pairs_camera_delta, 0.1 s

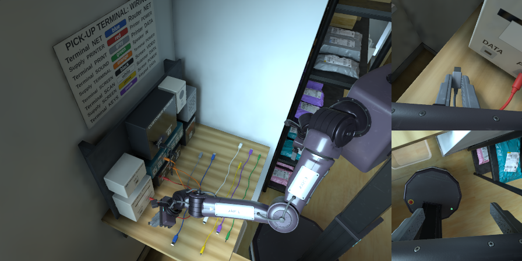R 507 91 1290, 13 60 79, 61 -67 41, 110. L -169 379 1095, -59 59 54, -10 -73 68, 15. Base. Camera 1110, 0 -69 -73

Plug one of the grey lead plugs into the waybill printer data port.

R: position x=+0 y=+0 z=+0 | L: position x=+2 y=-4 z=+0 rotation rx=+0.0 ry=+5.9 rz=+6.1 grip=-15 | base forward=+0 left=+0 turn_left=+0.0
